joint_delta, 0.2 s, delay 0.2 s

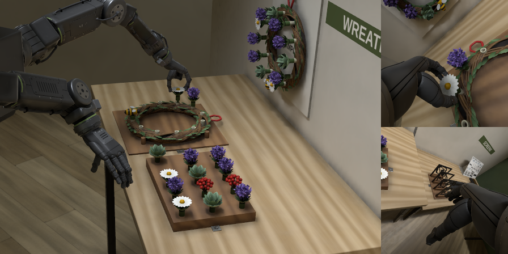R joints 117 23 -117 115 -113 69 -77, 499 -33 207, -1 0 -100, 100 -7 0, 81, tips 13 -10 103, 18 89 104, 3 90 105, -11 90 102, -24 88 86. L joints -47 111 -50 57 64 27 99, 256 802 72, 0 0 -100, -68 -73 0, 45, tips 13 -10 104, 20 -67 105, 5 -67 106, -8 -36 47, -18 -35 43. Torso joints 767. Base. Camera 1197 -1110 957, -38 82 -44, 90 43 3

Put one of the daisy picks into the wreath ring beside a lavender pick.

R500499500499500500500500 L483486528488489492500485t501482497i499509499m500510498r500500500l500500500 B500500500
